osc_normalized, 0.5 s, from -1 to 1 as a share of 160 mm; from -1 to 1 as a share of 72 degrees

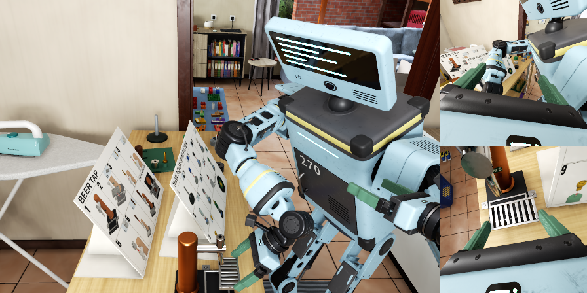R 468 103 65, 58 -30 -76, -44 -90 1, 99. L 258 268 376, 3 -100 -7, -98 -1 -21, 110. Base. Camera 843 631 783, -44 -76 -48, -88 48 4

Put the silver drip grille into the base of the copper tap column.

[0.115, -0.004, -0.106, 0.000, 0.000, 0.000, -0.62, 0.000, 0.000, 0.000, 0.000, 0.000, 0.000, -1.00, 0.000, 0.000, 0.000]
